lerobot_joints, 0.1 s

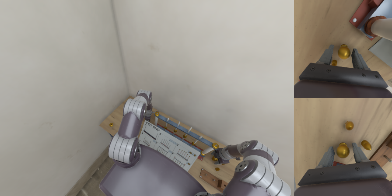R joints 19 74 29 60 0 17 -140, 452 -326 27, 0 0 -100, -86 -51 0, 58. L joints 18 69 35 60 1 15 96, 446 313 32, 1 0 -100, -90 -43 -1, 58. Torso joints 861. Base. Camera 10 43 974, 55 36 -76, 55 -84 0
{"right_j1.pos": 19.5, "right_j2.pos": 73.7, "right_j3.pos": 29.0, "right_j4.pos": 59.9, "right_j5.pos": 0.2, "right_j6.pos": 17.1, "right_j7.pos": -140.2, "right_grip.pos": 62, "left_j1.pos": 18.1, "left_j2.pos": 69.5, "left_j3.pos": 34.7, "left_j4.pos": 60.0, "left_j5.pos": 0.8, "left_j6.pos": 15.3, "left_j7.pos": 96.4, "left_grip.pos": 62, "t1.pos": 860.8, "forward.pos": 0.0, "left.pos": 0.0, "turn_left.pos": 0.0}

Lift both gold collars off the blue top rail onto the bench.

{"right_j1.pos": 19.5, "right_j2.pos": 68.1, "right_j3.pos": 30.2, "right_j4.pos": 64.1, "right_j5.pos": 0.7, "right_j6.pos": 17.6, "right_j7.pos": -140.1, "right_grip.pos": 62, "left_j1.pos": 17.8, "left_j2.pos": 62.1, "left_j3.pos": 35.4, "left_j4.pos": 64.8, "left_j5.pos": 0.6, "left_j6.pos": 17.2, "left_j7.pos": 93.8, "left_grip.pos": 62, "t1.pos": 860.9, "forward.pos": -0.1, "left.pos": -0.1, "turn_left.pos": 0.0}
